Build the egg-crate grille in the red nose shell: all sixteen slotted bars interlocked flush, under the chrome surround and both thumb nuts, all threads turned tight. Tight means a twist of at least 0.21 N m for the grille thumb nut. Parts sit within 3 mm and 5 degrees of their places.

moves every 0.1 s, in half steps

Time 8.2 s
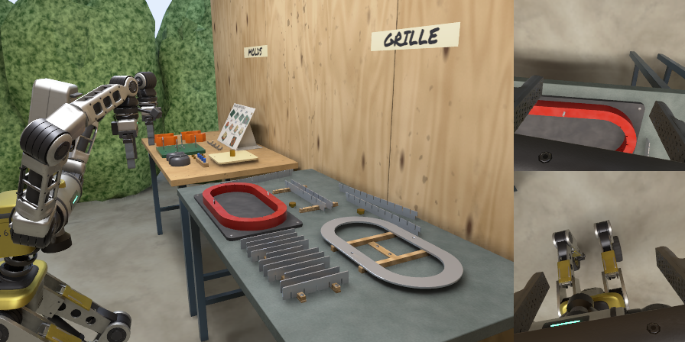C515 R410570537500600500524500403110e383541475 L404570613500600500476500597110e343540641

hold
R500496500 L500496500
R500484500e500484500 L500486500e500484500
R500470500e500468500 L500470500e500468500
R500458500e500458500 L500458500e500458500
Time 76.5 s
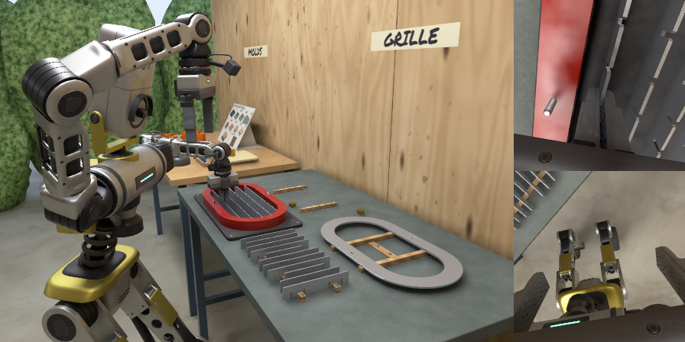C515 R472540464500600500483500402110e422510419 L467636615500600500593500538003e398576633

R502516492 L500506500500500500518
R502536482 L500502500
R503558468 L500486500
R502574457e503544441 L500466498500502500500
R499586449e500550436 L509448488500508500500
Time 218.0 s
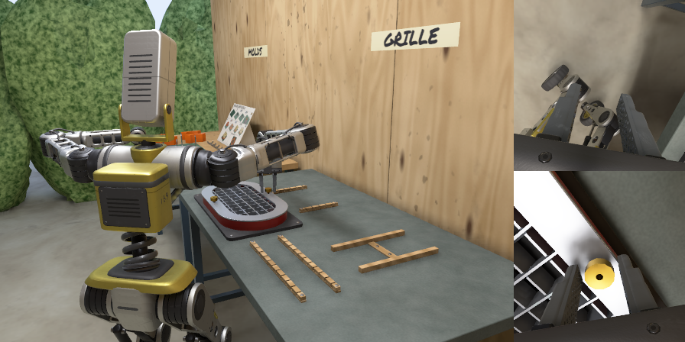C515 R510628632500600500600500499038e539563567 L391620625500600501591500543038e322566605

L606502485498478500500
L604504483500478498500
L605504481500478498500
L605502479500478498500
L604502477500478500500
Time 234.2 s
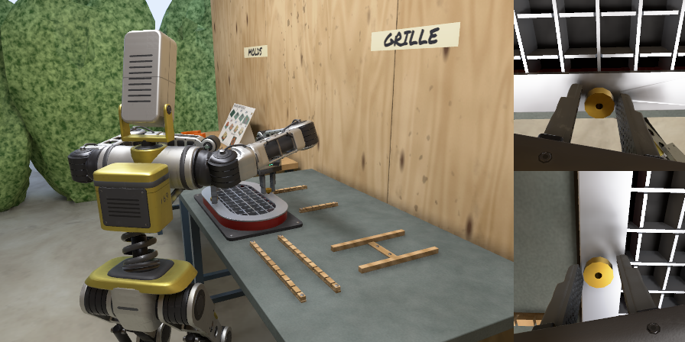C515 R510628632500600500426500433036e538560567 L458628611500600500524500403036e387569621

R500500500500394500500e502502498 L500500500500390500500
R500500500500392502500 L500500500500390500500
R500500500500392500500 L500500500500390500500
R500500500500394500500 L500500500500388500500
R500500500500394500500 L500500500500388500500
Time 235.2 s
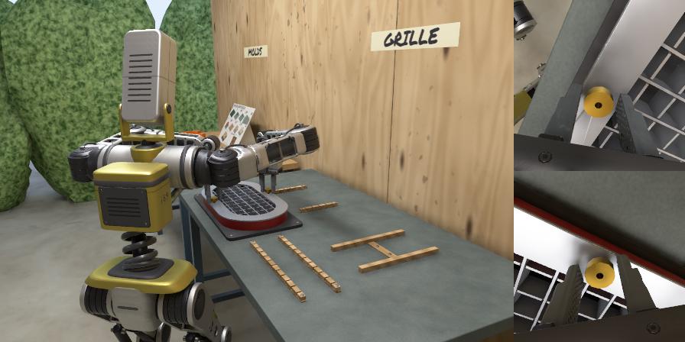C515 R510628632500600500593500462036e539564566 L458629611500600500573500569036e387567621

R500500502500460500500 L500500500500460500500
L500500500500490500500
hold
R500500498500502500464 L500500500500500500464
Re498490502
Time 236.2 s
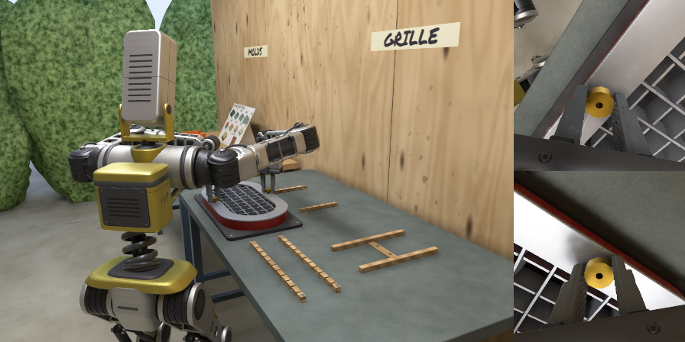C515 R510628632500600500590500457026e539563567 L458629611500600500576500564025e387567621

R500500500500606500500 L500500500500610500500
R500500500500606500500 L500500500500612500500
R500500500500606500500e498490502 L500498500500610500500
R500500500500608500500 L500498500500610500500
R500500500500608500500 L500498500500612500500
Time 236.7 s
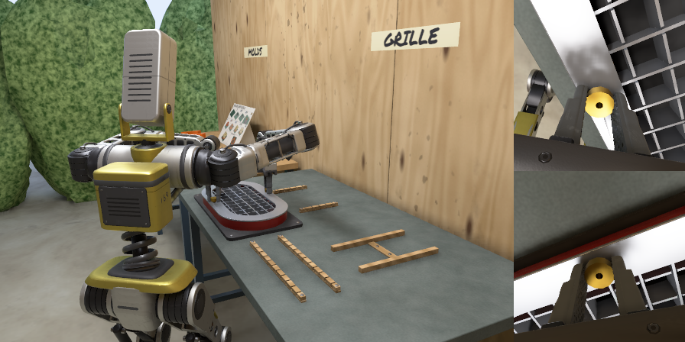C515 R510628632500600500512500401026e539561567 L458629611500600500594500467025e387568621

R500500500500606500500 L500498500500612500500
R500500500500606500500 L500498500500610500500
R500500500500608500500e495488503 L500498500500610500500
R500500500500608500500 L500498500500612500500
R500500500500606500500 L500498500500612500500
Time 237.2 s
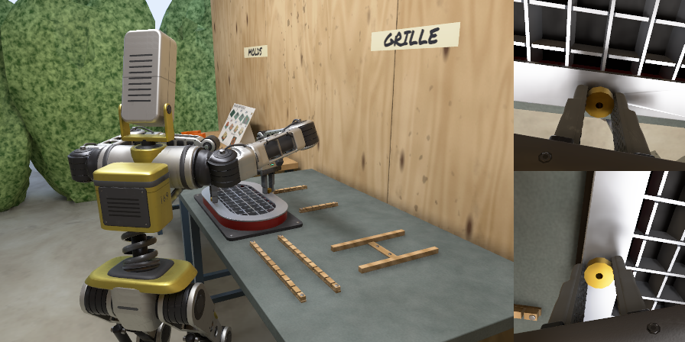C515 R510629632500600500423500437026e538560567 L458629611500600500519500402025e387570621

R500498500500606500500 L500498500500610500500
R500498500500608500500 L500498500500610500500
R500498500500608500500e495488503 L500498500500612500500
R500498500500606500500 L500498500500612500500
R500498500500606500500 L500498500500610500500
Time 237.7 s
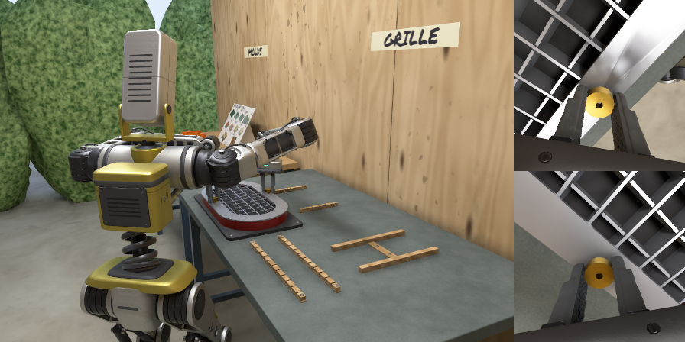C515 R510629632500600500405500531026e537558567 L458629611500600500424500435025e387571621

R500498500500608500500 L500498500500610500500
R500498500500608500500 L500498500500612500500
R498498500500606500500e496486501 L500498500500612500500
R498498500500606500500 L500498500500610500500
R498498500500606500500 L500498500500610500500
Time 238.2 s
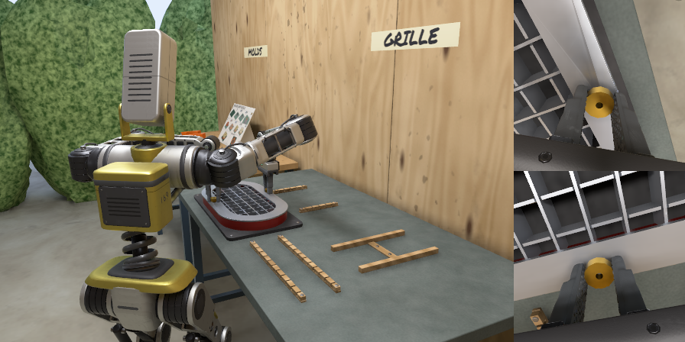C515 R510629632500600500476500597026e537555567 L458629611500600500405500532025e387571621

R500498500500606500500 L502498500500612500500
R500498500500608500500 L502498500500612500500
R500498500500608500500e493484503 L500498500500612500500
R498498502500582500500 L500498500500586500500
R498498502500540500500 L500498500500542500500
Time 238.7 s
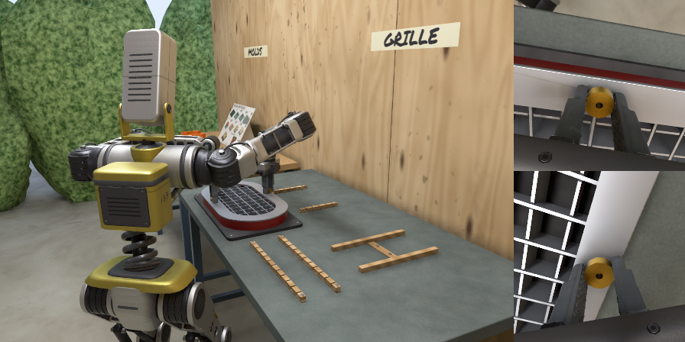C515 R510629632500600500564500577026e535553568 L458629611500600500474500597025e387572621

hold
hold
R500498500500500500510 L502498500500500500511
hold
R500498500500498500500 L500498500
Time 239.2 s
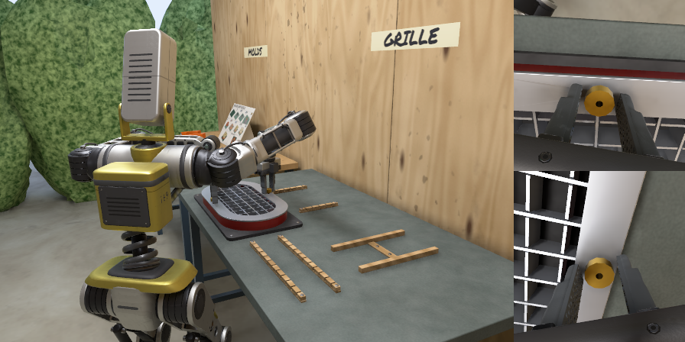C515 R510628632500600500568500574036e535552568 L458628611500600500479500598036e387572621

hold
R500502500500492500500 L498500500500492500500
R500502500500456500500 L500500500500452500500
R500500500500416500500 L500500500500412500500
R500500500500396500500 L500500500500394500500
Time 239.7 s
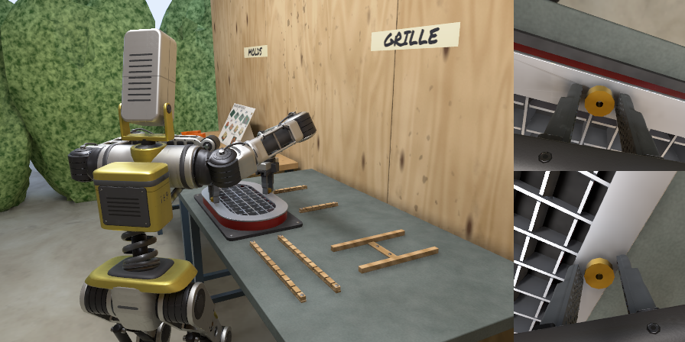C515 R510628632500600500540500592036e536554568 L458628611500600500447500585036e387572621

R500500500500392500500 L500500500500390500500
R500500498500394500500 L500500502500388500500
R500500500500394500500e502506498 L500500500500388500500
R500500500500392500500 L500500500500388500500
R500500500500392500500 L500500500500390500500
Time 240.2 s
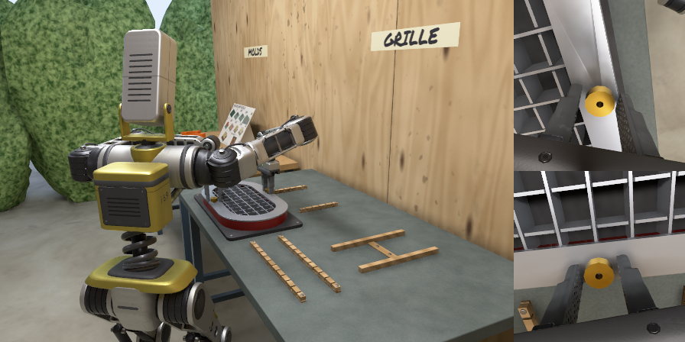C515 R510628632500600500444500583036e537557567 L458628611500600500400500497036e387571621

R500500500500394500500 L500500500500390500500
R500500500500394500500e503504497 L500500500500390500500
R500500500500394500500 L500500500500388500500
R500500500500394500500 L500500500500388500500
R500500500500394500500 L500500500500390500500e498488500
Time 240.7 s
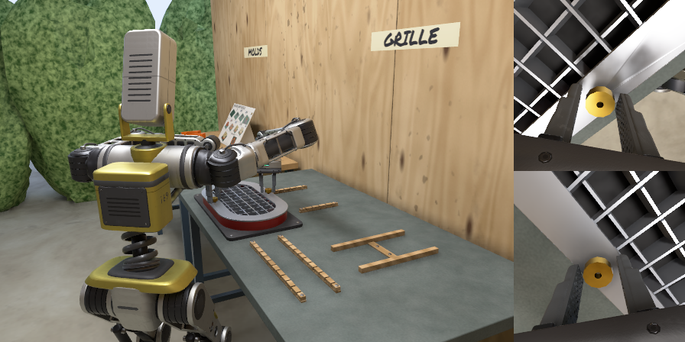C515 R510628632500600500400500497036e538559567 L458628611500600500453500412036e387571621

R500500500500392500500e503504497 L500500500500390500500
R500500500500392500500 L500500500500390500500
R500500500500394500500 L500500500500388500500
R500502500500394500500 L500500500500388500500
R500500500500394500500e500502502 L500500500500390500500
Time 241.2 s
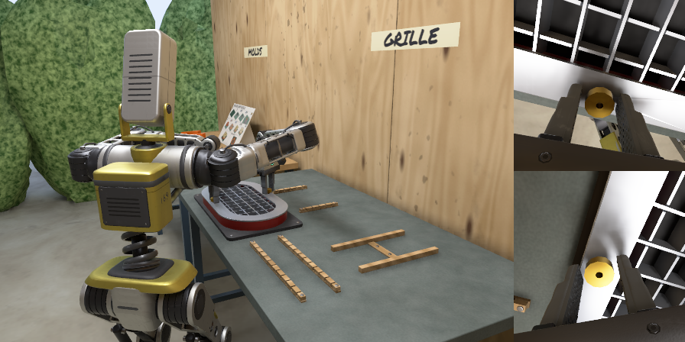C515 R510628632500600500449500414036e538561567 L458628611500600500553500415036e387569621

R500500500500394500500 L500500500500390500500
R500498500500392500500 L500500500500388500500
R500500500498392500500 L500500500500388500500
R500500500500394500500 L500500500500390500500
R500500500500394500500e500502502 L500500500500390500500
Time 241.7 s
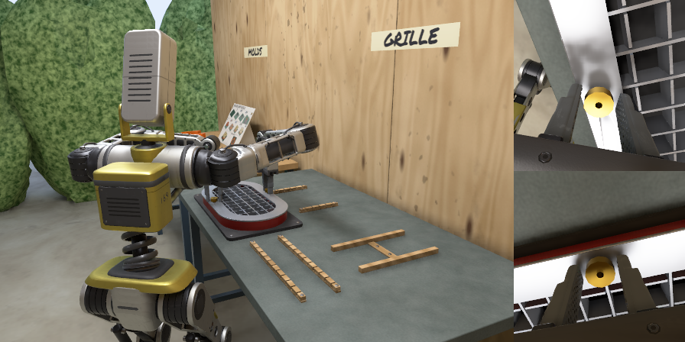C515 R510628632500600500546500411036e539563567 L458629611500600500600500503036e387568621

R500500500500394500500 L500500500500390500500
R500500500500392500500 L500500500500390500500
R500502498498400500500 L500500500500396500500
R500500500500438500500 L500500500500434500500
R500500502500478500500
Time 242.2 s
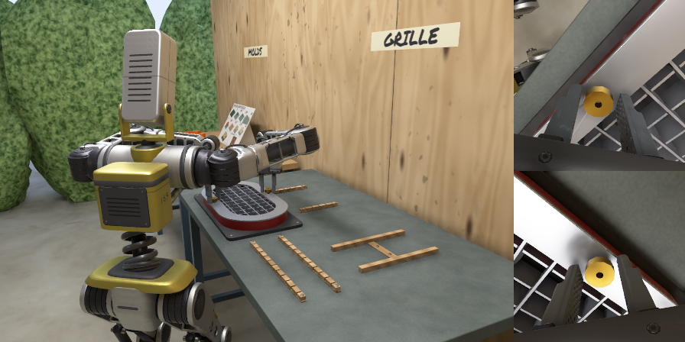C515 R510628632500600500597500477036e539564567 L458629611500600500560500580036e387566621

hold
R500500500500500500464 L500500500500500500464
hold
hold
hold
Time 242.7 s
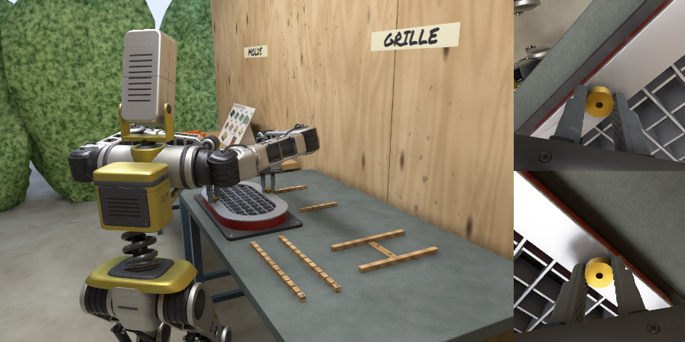C515 R510628632500600500598500479025e539564567 L458629611500600500559500581025e387566621

R500500500500508500500 L502500500500508500500
R500500500500546500500e498492502 L502500500500546500500
R500500500500586500500 L502500500500588500500
R500500500500602500500 L500500500500608500500
R500500500500606500500 L500500500500612500500
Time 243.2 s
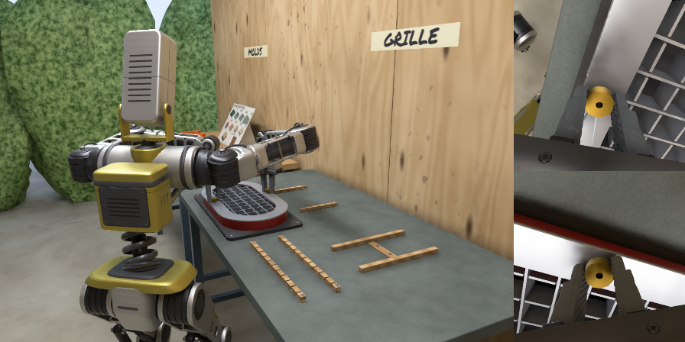C515 R510628632500600500574500433025e539563567 L458629611500600500592500539025e387567621

R500500500500608500500e498490502 L500500500500612500500
R500500500500608500500 L500500500500612500500
R500500500500606500500 L500500500500612500500
R500498500500606500500 L500498500500610500500
R500498500500606500500 L500498500500610500500
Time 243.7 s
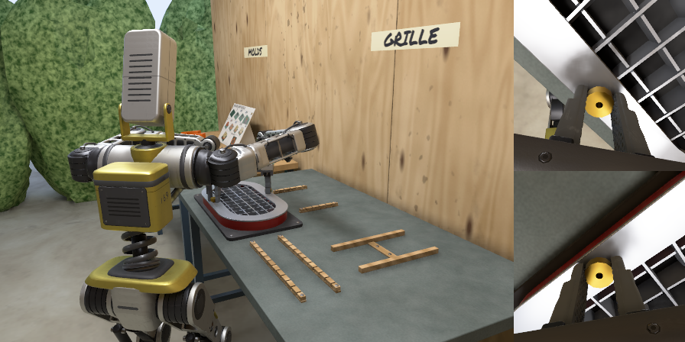C515 R510629632500600500483500402025e539561567 L458629611500600500580500439025e387569621

R500498500500608500500e498490500 L500498500500612500500
R500498500500608500500 L500498500500612500500
R500498500500606500500 L500498500500610500500
R500498500500606500500 L500498500500610500500
R500498500500608500500e495486503 L500498500500612500500
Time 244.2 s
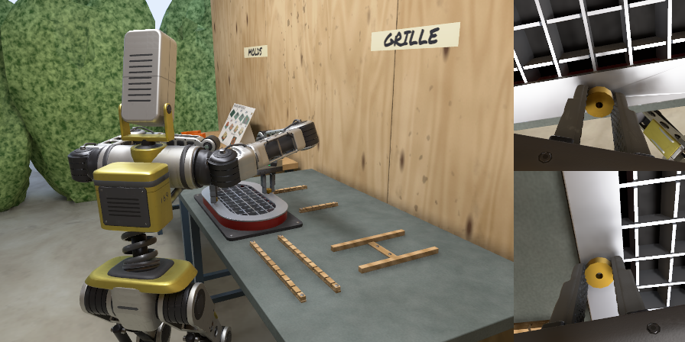C515 R510629632500600500407500462025e538560567 L458629611500600500488500401025e387570621

R500498500500608500500 L500498500500612500500
R500498500500606500500 L500498500500610500500
R500498500500606500500 L500498500500610500500
R500498500500608500500 L500498502500612500500
R500498500500608500500 L500498502500612500500
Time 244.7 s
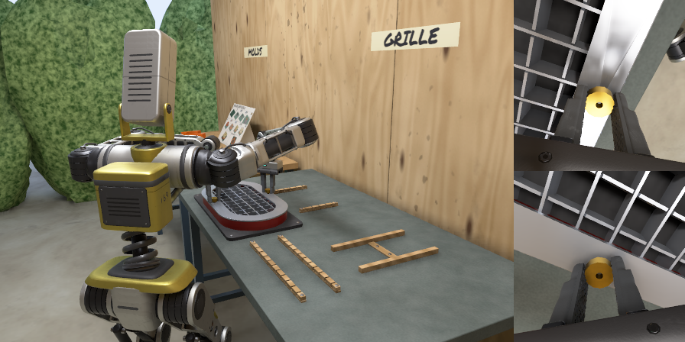C515 R510629632500600500419500558025e538558567 L458629611500600500408500461025e387571621

R500498500500606500500e496488501 L500498502500610500500
R500498500500606500500 L500498502500610500500
R500498500500608500500 L500498502500610500500
R500498500500608500500 L502498500500612500500
R500498500500606500500e493486505 L502498500500612500500
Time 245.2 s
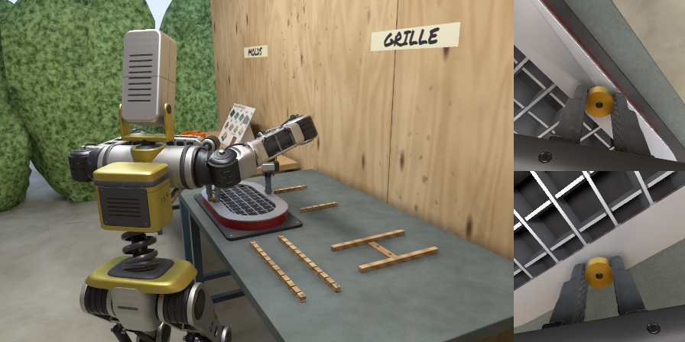C515 R510629632500600500506500600025e537555567 L458629611500600500420500560025e387572621

R500498500500606500500 L502498500500610500500
R500498500500600500500 L502498500500604500500
R500498500500562500500 L502498500500566500500
R500498500500522500500
hold
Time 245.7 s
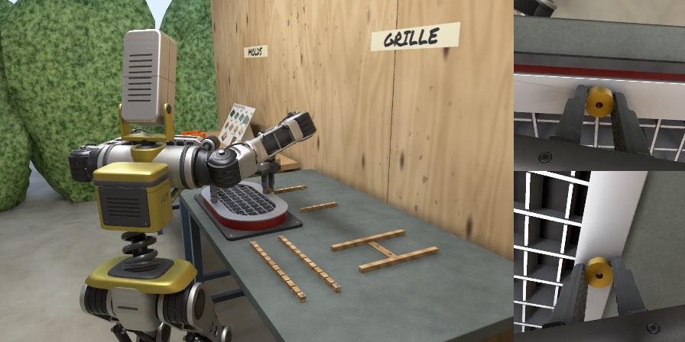C515 R510629632500600500567500574025e536553568 L458629611500600500478500598025e387572621

hold
R500498500500500500511 L502498500500500500511
hold
hold
hold
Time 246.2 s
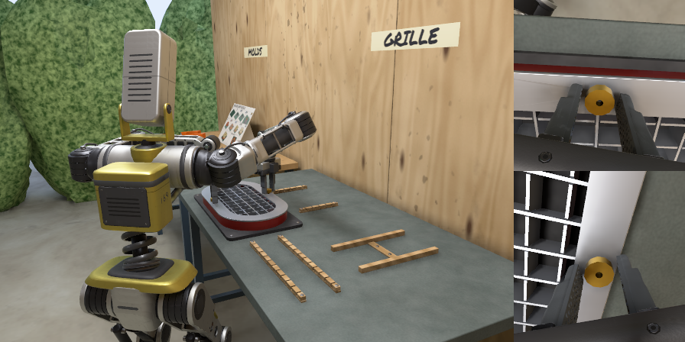C515 R510628632500600500567500574036e536553568 L458628611500600500479500598036e387572621

R500500500500492500500 L498500500500492500500
R498500500500456500500 L498500500500462500500
R500500500500418500500 L500500500500432500500
R500502500500400500500 L500500500500418500500
R500502500500396500500e502506500 L500500500500414500500
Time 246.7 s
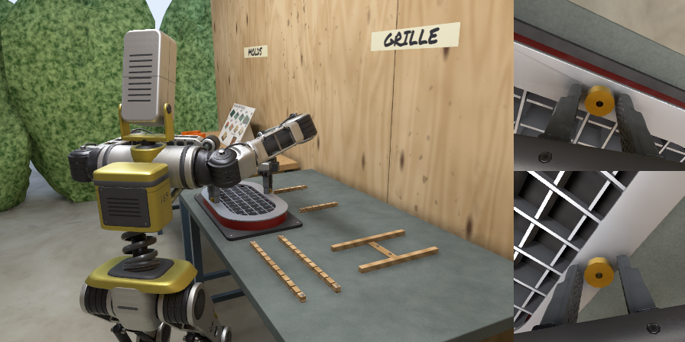C515 R510628632500600500522500598036e537555567 L458628611500600500440500580036e387572621

R500500500498396500500 L500500500500412500500
R500498500500396500500 L500500500500412500500
R500500500500396500500 L500500500500414500500
R500500500500396500500 L500500500500414500500
R500500500500396500500 L500500500500414500500
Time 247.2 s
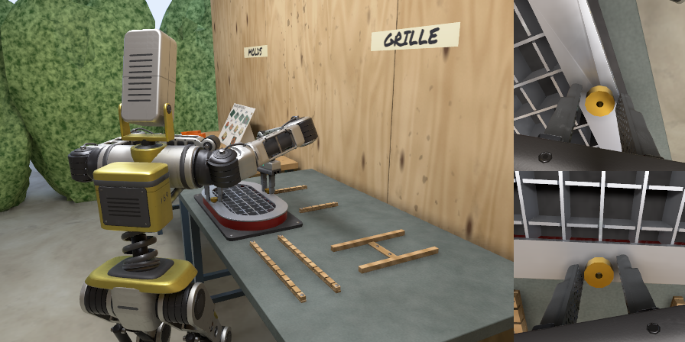C515 R510628632500600500431500573036e537557567 L458628611500600500401500510036e387571621

R500500500500396500500e503504497 L500500500500414500500
R500500500500396500500 L500500500500414500500
R500500500500396500500 L500500500500414498500
R502500500500396500500 L500500500500412498500
R500500500500396500500e503504497 L500500502500412500500
